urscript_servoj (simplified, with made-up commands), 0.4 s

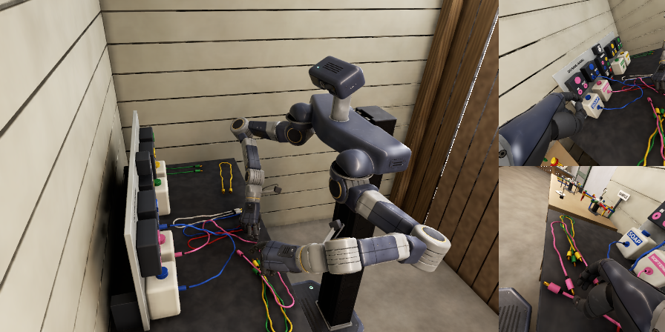R joints 45 74 -122 119 43 -33 39, 315 -9 50, -12 13 -98, 53 85 4, 17, tips 15 32 123, 23 65 125, 6 65 124, -10 40 65, -22 39 59. L joints 97 90 -71 81 135 -81 -48, 409 425 335, 13 -32 -94, -75 58 -30, 0, tips 32 -78 94, 29 -110 121, 5 -40 64, -10 -38 58, -22 -38 54. Torso joints 603. Base. Camera 639 1028 1014, -23 -83 -51, -97 25 2
right: servoj([0.7899, 1.2856, -2.1250, 2.0712, 0.7516, -0.5805, 0.6751])
right: rq_move(209)
right: set_thumb([0.015, 0.032, 0.123])
right: set_index([0.023, 0.065, 0.125])
right: set_middle([0.006, 0.065, 0.124])
right: set_ring([-0.010, 0.040, 0.065])
right: set_little([-0.022, 0.039, 0.059])
left: servoj([1.6864, 1.5711, -1.2404, 1.4087, 2.3591, -1.4078, -0.8397])
left: rq_move(255)
left: set_thumb([0.032, -0.078, 0.094])
left: set_index([0.029, -0.110, 0.121])
left: set_middle([0.005, -0.040, 0.064])
left: set_ring([-0.010, -0.038, 0.058])
left: set_little([-0.022, -0.038, 0.054])
set_torso([0.603])
set_base([0.000, 0.000, 0.0000])

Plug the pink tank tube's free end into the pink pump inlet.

right: servoj([0.7876, 1.1162, -2.1772, 2.0950, 0.5323, -0.6909, 0.7506])
right: set_thumb([0.015, 0.033, 0.124])
right: set_index([0.023, 0.064, 0.125])
right: set_middle([0.006, 0.063, 0.125])
right: set_ring([-0.010, 0.040, 0.066])
right: set_little([-0.021, 0.040, 0.059])
left: set_ring([-0.010, -0.037, 0.059])
set_base([0.000, 0.000, -0.0002])
